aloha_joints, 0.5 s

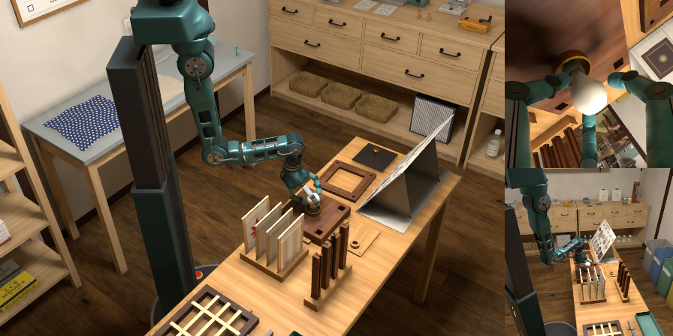R joints -6 -2 99 0 -104 14, 435 11 101, 54 -11 -83, 83 -10 55, 53, tips 0 -34 152, 30 17 153, -30 18 153. Torso joints 841. Base. Camera 342 -1400 1407, -6 77 -63, 100 4 -5
[-0.098, -0.030, 1.732, -0.004, -1.819, 0.242, 0.36, 0.000, -0.034, 0.152, 0.030, 0.017, 0.153, -0.030, 0.018, 0.153, 0.841, 0.000, 0.000, 0.000]

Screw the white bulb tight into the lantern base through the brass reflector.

[-0.100, -0.029, 1.730, -0.005, -1.819, 0.249, 0.28, 0.000, -0.029, 0.152, 0.025, 0.014, 0.153, -0.024, 0.014, 0.153, 0.841, 0.000, 0.000, 0.000]
